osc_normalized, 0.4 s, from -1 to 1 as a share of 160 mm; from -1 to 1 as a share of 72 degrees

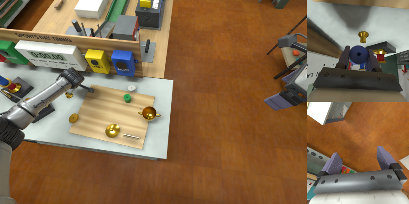R 441 -329 1295, 6 6 -100, 75 -66 1, 94. L 569 516 954, 12 58 -81, -97 24 3, 41. Base. Camera 220 6 1626, 42 4 -91, 10 -99 0

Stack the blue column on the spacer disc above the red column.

[0.000, 0.000, 0.000, 0.000, 0.000, 0.000, -1.00, -0.125, 0.204, 0.281, 0.132, 0.262, -0.454, 0.34, 0.000, 0.000, 0.000]
